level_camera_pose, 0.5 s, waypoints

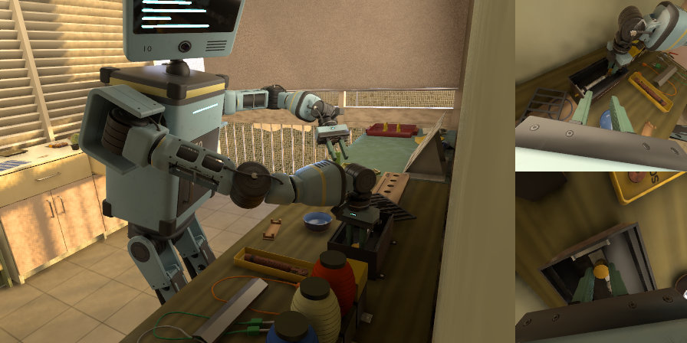R 256 537 873, -1 100 0, -74 0 67, 26. L 265 341 1128, 14 64 -75, -99 1 -17, 32. Base. Camera 609, -2 32 95, 100 6 0
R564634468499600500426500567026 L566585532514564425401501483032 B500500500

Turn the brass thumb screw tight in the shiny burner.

R564635468499600500404499527038
